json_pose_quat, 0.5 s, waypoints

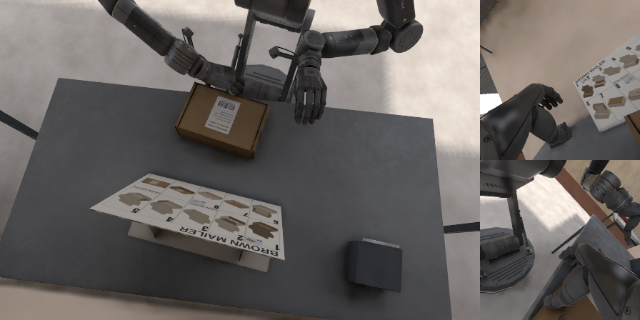R 293 -61 817, 0 0 -100, -44 90 0, 85, tips 16 -3 124, 21 96 126, 4 97 125, -13 97 122, -27 96 106. L 385 198 950, 83 18 -53, -52 -12 -85, 55, tips 15 -12 125, 21 -82 126, 4 -82 125, -12 -82 122, -27 -84 109. Base. Camera 765 153 1655, -29 -9 -95, -33 94 1
{"right": {"position": [0.293, -0.061, 0.817], "rotation": [0.001, 0.225, -0.974, -0.002], "gripper": 0.085, "thumb": [0.016, -0.003, 0.124], "index": [0.021, 0.096, 0.126], "middle": [0.004, 0.097, 0.125], "ring": [-0.013, 0.097, 0.122], "little": [-0.027, 0.096, 0.106]}, "left": {"position": [0.385, 0.198, 0.950], "rotation": [0.378, -0.683, 0.546, -0.304], "gripper": 0.055, "thumb": [0.015, -0.012, 0.125], "index": [0.021, -0.082, 0.126], "middle": [0.004, -0.082, 0.125], "ring": [-0.012, -0.082, 0.122], "little": [-0.027, -0.084, 0.109]}, "base": [0.000, 0.000, 0.000]}

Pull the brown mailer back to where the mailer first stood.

{"right": {"position": [0.339, -0.074, 0.818], "rotation": [0.000, 0.297, -0.955, -0.001], "thumb": [0.014, -0.003, 0.124], "index": [0.021, 0.097, 0.125], "little": [-0.029, 0.098, 0.105]}, "left": {"little": [-0.028, -0.085, 0.109]}}
